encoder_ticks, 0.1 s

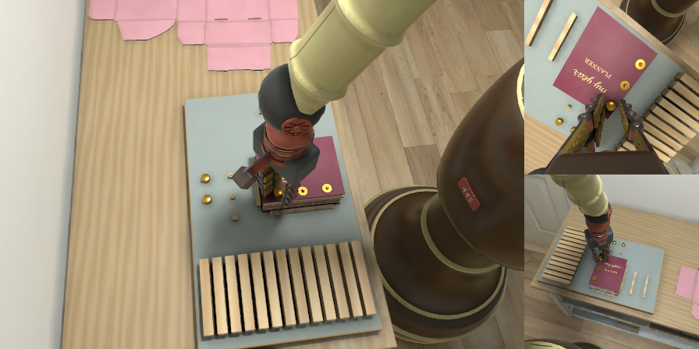R joints 12 21 40 93 1 26 141, 541 -102 859, 0 0 -100, -45 89 0, 26. Torso joints 279. Base. Camera 670 167 1555, -14 -40 -91, -95 30 1
2179,2287,2501,3106,2055,2341,3651,26,279,0,0,2048

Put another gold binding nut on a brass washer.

2178,2285,2500,3107,2054,2345,3635,26,279,0,0,2048
